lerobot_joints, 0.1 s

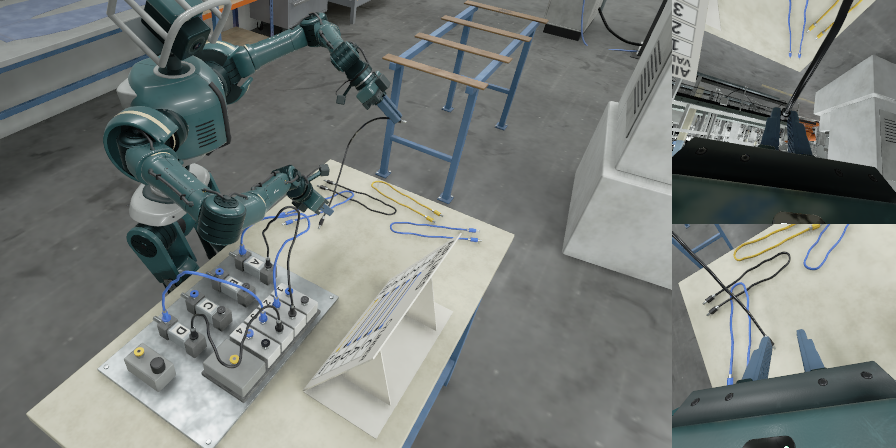R joints 90 34 -109 119 49 -42 51, 437 9 122, 39 52 -76, 80 -60 -1, 36. L joints 112 40 -94 103 66 -73 -116, 588 146 374, 75 -4 -66, 6 100 0, 11. Torso joints 451. Base. Camera 688 -1072 1038, -15 74 -66, 97 25 6
{"right_j1.pos": 89.6, "right_j2.pos": 33.6, "right_j3.pos": -108.8, "right_j4.pos": 118.5, "right_j5.pos": 48.5, "right_j6.pos": -42.2, "right_j7.pos": 51.2, "right_grip.pos": 32, "left_j1.pos": 112.3, "left_j2.pos": 39.8, "left_j3.pos": -93.7, "left_j4.pos": 102.6, "left_j5.pos": 66.1, "left_j6.pos": -73.0, "left_j7.pos": -115.6, "left_grip.pos": 10, "t1.pos": 451.4, "forward.pos": 0.0, "left.pos": 0.0, "turn_left.pos": 0.0}

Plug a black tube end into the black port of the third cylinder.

{"right_j1.pos": 95.7, "right_j2.pos": 25.5, "right_j3.pos": -110.7, "right_j4.pos": 113.4, "right_j5.pos": 67.2, "right_j6.pos": -49.0, "right_j7.pos": 44.1, "right_grip.pos": 32, "left_j1.pos": 112.3, "left_j2.pos": 39.9, "left_j3.pos": -93.6, "left_j4.pos": 102.6, "left_j5.pos": 66.2, "left_j6.pos": -72.9, "left_j7.pos": -115.7, "left_grip.pos": 0, "t1.pos": 451.4, "forward.pos": -0.1, "left.pos": 0.0, "turn_left.pos": 0.0}
